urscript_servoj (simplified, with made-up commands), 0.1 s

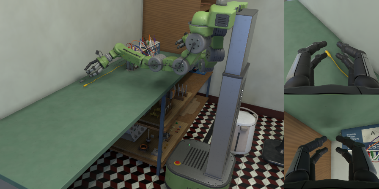R joints 54 -14 46 107 165 116 28, 441 -514 135, 70 -28 -65, 34 94 -3, 22, tips 18 -19 147, 18 19 147, -18 19 147, -18 -19 147. L joints -6 27 43 32 106 83 -50, 764 307 95, 53 67 -52, 79 -61 2, 24, tips 18 20 146, 18 -20 147, -18 -20 146, -18 20 147. Torso joints 592. Base. Camera -296 1588 742, 41 -80 -44, -88 -47 3
right: servoj([0.9363, -0.2436, 0.8103, 1.8668, 2.8840, 2.0242, 0.4965])
right: rq_move(211)
right: set_thumb([0.018, -0.019, 0.147])
right: set_index([0.018, 0.019, 0.147])
right: set_middle([-0.018, 0.019, 0.147])
right: set_ring([-0.018, -0.019, 0.147])
left: servoj([-0.1070, 0.4633, 0.7507, 0.5511, 1.8451, 1.4403, -0.8680])
left: rq_move(206)
left: set_thumb([0.018, 0.020, 0.146])
left: set_index([0.018, -0.020, 0.147])
left: set_middle([-0.018, -0.020, 0.146])
left: set_ring([-0.018, 0.020, 0.147])
set_torso([0.592])
set_base([0.000, 0.000, 0.0000])

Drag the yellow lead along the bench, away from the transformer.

right: servoj([0.9545, -0.2164, 0.7267, 1.9277, 2.8844, 1.9557, 0.5387])
left: servoj([-0.0796, 0.5201, 0.6648, 0.5168, 1.8652, 1.3388, -0.8239])
left: set_index([0.018, -0.019, 0.147])
left: set_middle([-0.018, -0.021, 0.146])
left: set_ring([-0.018, 0.019, 0.147])
set_base([0.000, 0.000, -0.0001])
